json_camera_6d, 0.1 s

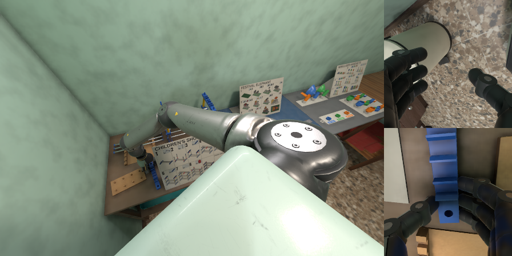R -267 247 844, 8 59 80, -89 41 -21, 20, tips 0 -20 144, 23 19 146, 0 18 146, -23 18 146. L -76 1045 566, 2 89 46, 25 -45 86, 50, tips 0 34 145, 23 -33 147, 0 -33 147, -23 -33 147. Base. Head -41 52. Camera 1616, 0 -62 -78
{"right": {"position": [-0.267, 0.247, 0.844], "rotation": [0.448, 0.695, -0.562, -0.890, 0.406, -0.207], "gripper": 0.020, "thumb": [0.000, -0.020, 0.144], "index": [0.023, 0.019, 0.146], "middle": [0.000, 0.018, 0.146], "ring": [-0.023, 0.018, 0.146]}, "left": {"position": [-0.076, 1.045, 0.566], "rotation": [-0.968, -0.095, 0.231, 0.249, -0.451, 0.857], "gripper": 0.050, "thumb": [0.000, 0.034, 0.145], "index": [0.023, -0.033, 0.147], "middle": [0.000, -0.033, 0.147], "ring": [-0.023, -0.033, 0.147]}, "base": [0.000, 0.000, 0.000], "head": [-0.722, 0.901]}

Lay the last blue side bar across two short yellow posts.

{"right": {"position": [-0.268, 0.235, 0.829], "rotation": [0.448, 0.696, -0.562, -0.890, 0.406, -0.207], "gripper": 0.005, "thumb": [0.000, 0.007, 0.131], "index": [0.023, 0.003, 0.141], "middle": [0.000, 0.002, 0.140], "ring": [-0.023, 0.003, 0.140]}, "left": {"position": [-0.076, 1.045, 0.566], "rotation": [-0.968, -0.095, 0.231, 0.249, -0.451, 0.857], "gripper": 0.050, "thumb": [0.000, 0.035, 0.145], "index": [0.023, -0.033, 0.147], "middle": [0.000, -0.033, 0.147], "ring": [-0.023, -0.033, 0.147]}, "base": [0.000, 0.000, -0.001], "head": [-0.721, 0.900]}
